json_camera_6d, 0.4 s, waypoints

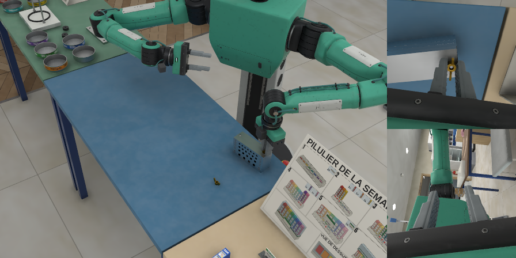R 49 -238 1584, 98 16 -15, -8 89 44, 38. L 253 73 1543, -1 74 68, 45 61 -65, 12. Camera 1187, 1 -74 -68
{"right": {"position": [0.049, -0.238, 1.584], "rotation": [-0.207, 0.420, -0.884, -0.081, 0.893, 0.443], "gripper": 0.038}, "left": {"position": [0.253, 0.073, 1.543], "rotation": [0.893, -0.295, 0.340, 0.450, 0.608, -0.654], "gripper": 0.012}}

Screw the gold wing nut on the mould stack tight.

{"right": {"position": [0.049, -0.239, 1.585], "rotation": [-0.207, 0.418, -0.884, -0.081, 0.894, 0.442], "gripper": 0.038}, "left": {"position": [0.252, 0.073, 1.543], "rotation": [0.882, 0.328, -0.339, -0.471, 0.593, -0.653], "gripper": 0.001}}
